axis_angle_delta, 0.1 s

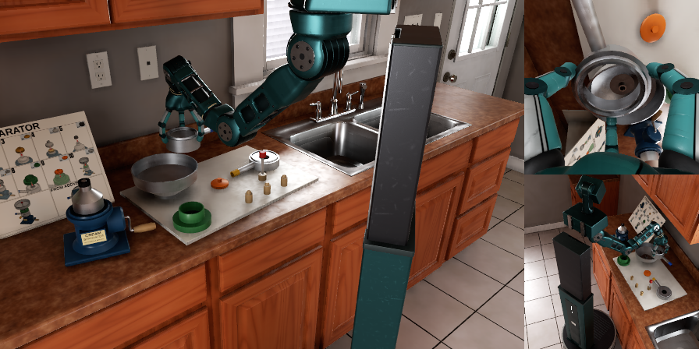R 570 -266 184, 1 0 -100, -44 90 0, 105, tips 0 -61 153, 53 30 153, -53 31 153. Base. Camera -73 959 752, 26 -85 -46, -96 -29 1

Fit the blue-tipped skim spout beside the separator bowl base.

position: 1.6 6.3 1.6; rotation: -0.01 0.02 1.00 9.5; gripper: 9.0; thumb: 0.0 1.9 -0.1; index: -2.6 -1.6 -0.3; middle: 2.5 -1.5 -0.2
base: 0.0 0.0 0.0
